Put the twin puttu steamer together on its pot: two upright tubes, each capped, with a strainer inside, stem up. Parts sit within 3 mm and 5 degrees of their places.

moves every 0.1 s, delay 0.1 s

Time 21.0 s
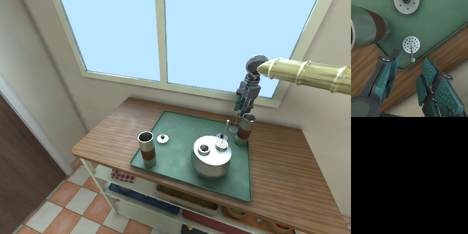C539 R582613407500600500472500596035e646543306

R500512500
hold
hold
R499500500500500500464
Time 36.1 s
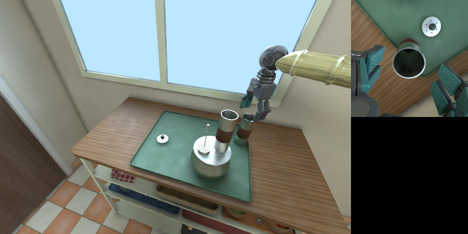C539 R581598383499600500472500596084e657540289

hold
R499511499
R498522499
R499526499
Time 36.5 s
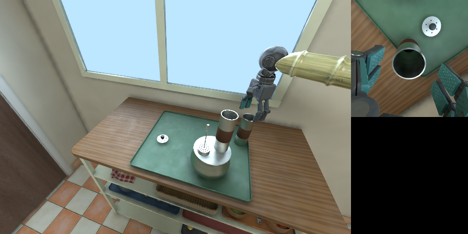C539 R581599382499600501472499596084e658540289

R500523500
R500514499
R499505500
hold
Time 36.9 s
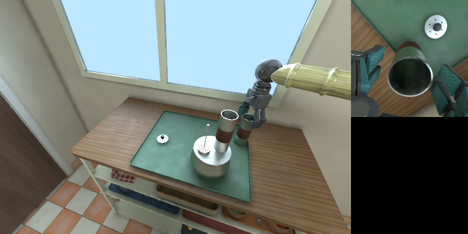C539 R580609382499600500472499596084e658543290

hold
R499500499499500499460
R499499499499500499460
R499499500500500500460
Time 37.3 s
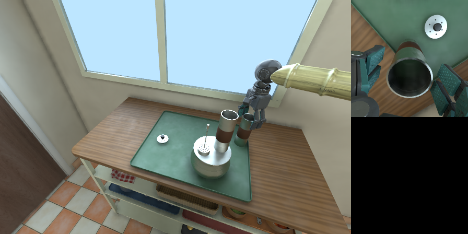C539 R580609382500600500472500596082e658543290

R500500500501500500460
R500500500500500500490
R500500500500500500490
R499498500500500500490
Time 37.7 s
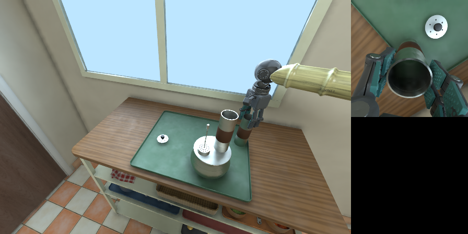C539 R580609382500600500472500596055e658543290

R499487500
R498472500
R495456500e496486499
R492447500
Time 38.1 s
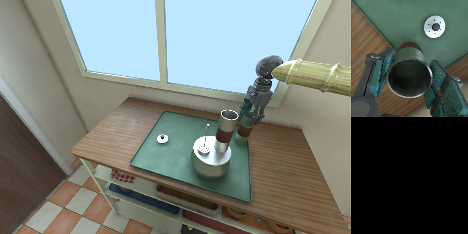C539 R580605382500600500472500596055e657541290

R488445500
R484445501
R479448500
R475450499
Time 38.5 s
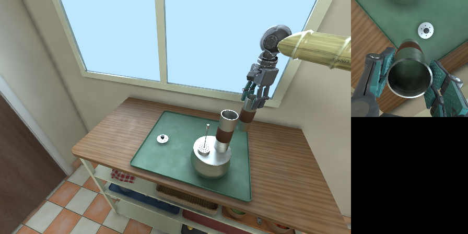C539 R575580382500600500472500596055e653531291

R471451498
R468453496e480479511
R465456493e479479510
R463458490
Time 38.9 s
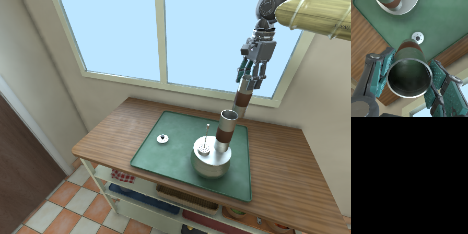C539 R564559381500600500472500596055e645521295

R461461485
R460464480
R461469475
R462473470
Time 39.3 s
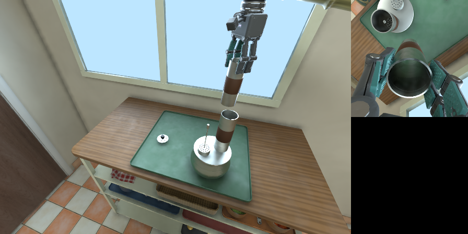C539 R547542375500600500472500596055e635510297

R464480464
R467488458
R472500455
R477512457
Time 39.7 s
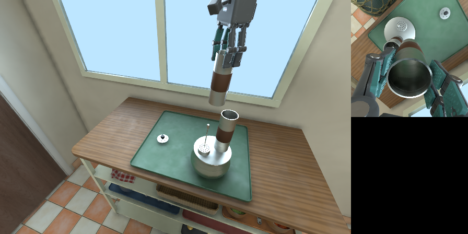C539 R531533360501600501472500596055e630501295

R486521470
R493524484e507508502
R498516494
hold
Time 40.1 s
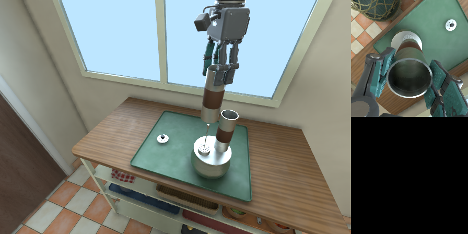C539 R525539347501600501472499596055e631501293

hold
hold
R500511500
R500524500
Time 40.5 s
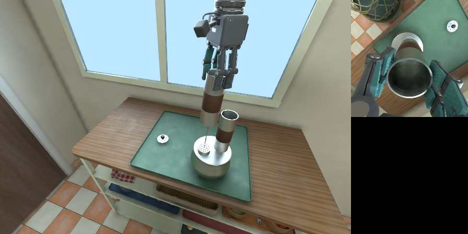C539 R524542346500600500472500596055e632502294

R500536500
R499543500
R499547500
R500546500
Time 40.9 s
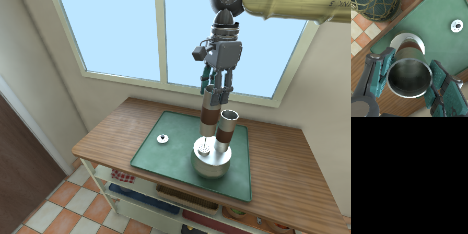C539 R524557346500600500472500596055e634506296

R500538500
R500530499
R500520499e502511506
R500513500
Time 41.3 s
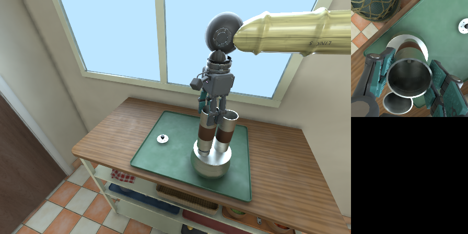C539 R524574346500600500472500596055e635512299

R500510500
R499510500
R499510500
R500509500
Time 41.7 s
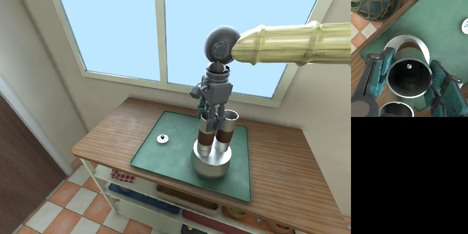C539 R524580346500600500472500596055e636515301

R500505500
hold
hold
R500502499500500500520
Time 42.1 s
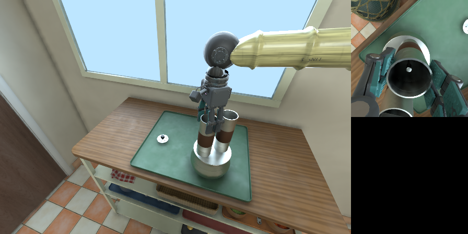C539 R524582346500600500472500596055e636516301

hold
hold
hold
R499493500
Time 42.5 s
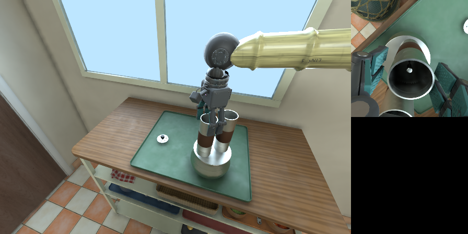C539 R525582346500600500472500596075e636516301

R499481500
R497469502
R494458504
R485462512
